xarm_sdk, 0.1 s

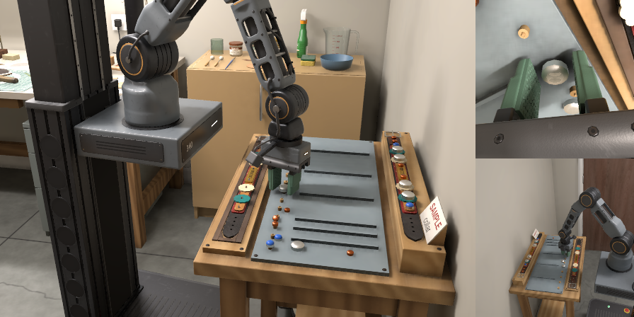R 434 -109 20, 0 0 -100, -96 26 0, 35. Base. Camera 654 -1089 528, -29 87 -41, 95 32 -1
arm.set_servo_cartesian([434.0, -109.5, 20.1, 179.9, -0.1, -105.4])
arm.set_gripper_position(314)
base.move(0.0, 0.0, 0.0)

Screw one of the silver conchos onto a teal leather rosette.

arm.set_servo_cartesian([434.0, -109.5, 20.5, 179.9, -0.1, -105.3])
arm.set_gripper_position(129)
base.move(0.1, 0.0, 0.0)
